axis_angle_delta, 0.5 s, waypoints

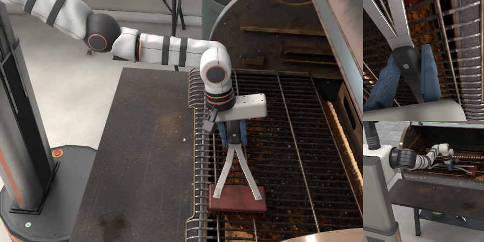R 601 -251 125, 24 -12 -96, -97 -1 -24, 36. Camera 506 -912 805, -2 73 -69, 100 7 4

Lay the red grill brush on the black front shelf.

position: -1.9 0.4 5.6; rotation: 0.02 -0.66 -0.75 0.4; gripper: 0.0
